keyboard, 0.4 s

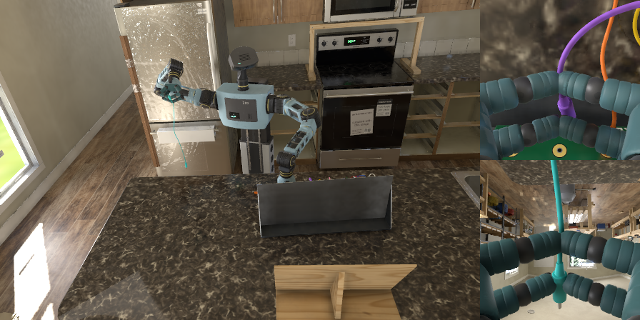R -405 662 1610, -8 58 -81, 100 0 -10, 0, tips 19 -4 108, 19 6 108, -19 9 107, -19 -10 107. L 136 1073 1306, 0 100 0, 100 0 1, 0, tips 19 4 108, 19 -6 108, -19 -5 105, -19 5 104. Base. Camera 1146, -5 54 84, 100 8 0

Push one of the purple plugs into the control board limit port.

L> a10 r19 w64 e14
